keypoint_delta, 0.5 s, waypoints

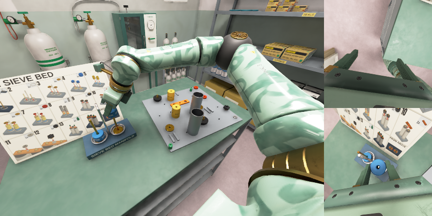R -200 297 346, -51 86 8, 15 0 99, 43. L -514 227 -52, 0 100 0, 83 0 56, 110. Base. Head -34 40. Camera 459, 0 65 76, 100 0 0

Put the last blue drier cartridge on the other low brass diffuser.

R500571500502501510499501491 L500500500 B500500500 E501500
